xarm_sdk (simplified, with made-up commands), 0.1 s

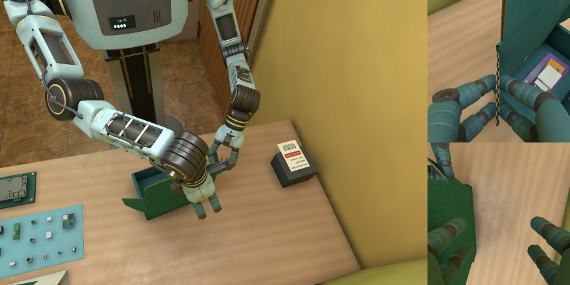R 599 6 270, 7 20 -98, 100 -2 7, 69, tips 18 -43 131, 19 43 131, -19 43 131, -19 -42 131. L 500 108 166, 44 -46 -77, -72 -69 1, 0, tips 19 5 130, 19 -8 130, -19 -7 131, -19 5 131. Base. Camera 791 -126 915, -43 29 -86, 40 91 11
right.set_servo_cartesian([599.3, 6.2, 269.8, 175.9, -11.8, 89.8])
right.set_gripper_position(528)
right.move_thumb(18.4, -42.9, 131.3)
right.move_index(18.6, 42.7, 130.6)
right.move_middle(-18.6, 42.9, 131.2)
right.move_ring(-18.6, -42.4, 130.8)
left.set_servo_cartesian([500.1, 107.6, 166.0, 179.3, -39.6, -45.8])
left.set_gripper_position(0)
left.move_thumb(18.7, 4.7, 130.5)
left.move_index(18.6, -7.6, 130.3)
left.move_middle(-18.6, -7.5, 131.0)
left.move_ring(-18.6, 4.8, 130.6)
base.move(0.0, 0.0, 0.0)

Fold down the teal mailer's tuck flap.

right.set_servo_cartesian([587.5, 16.4, 270.1, 175.9, -11.8, 91.3])
right.set_gripper_position(530)
right.move_thumb(18.4, -42.3, 131.3)
right.move_index(18.6, 43.0, 130.6)
right.move_middle(-18.6, 42.8, 131.2)
right.move_ring(-18.6, -42.9, 130.3)
left.set_servo_cartesian([500.4, 107.3, 165.4, 179.2, -39.6, -45.7])
left.move_thumb(18.7, -19.4, 115.4)
left.move_index(18.6, 27.4, 102.3)
left.move_middle(-18.6, 30.5, 101.0)
left.move_ring(-18.6, -29.2, 104.6)
base.move(0.1, 0.0, 0.0)
